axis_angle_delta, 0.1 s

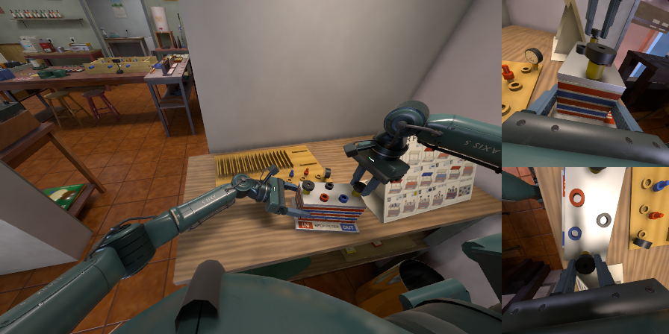R 357 -393 143, 0 0 -100, 100 6 0, 33. L 397 -251 60, -26 -92 -29, -96 28 0, 88. Base. Camera 111 -17 506, 73 -16 -67, -21 -98 0

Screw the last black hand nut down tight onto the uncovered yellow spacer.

right position: 0.0 0.0 -0.1; rotation: 0.00 0.00 -1.00 29.0; gripper: 2.3
left position: 0.0 0.0 0.0; rotation: 0.29 -0.28 -0.92 0.2; gripper: 8.0
base: 0.0 0.0 0.0
